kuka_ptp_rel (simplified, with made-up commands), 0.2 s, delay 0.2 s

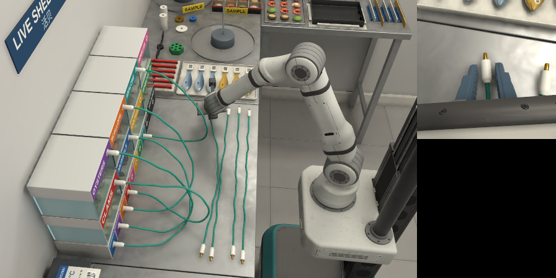R joints 19 23 115 -67 35 110, 541 -289 16, 18 -62 -76, -96 -28 0, 24. Torso joints 377. Base. Camera 423 950 1181, 6 -68 -73, -99 -10 1

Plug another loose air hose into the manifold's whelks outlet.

GRIP(0.0)
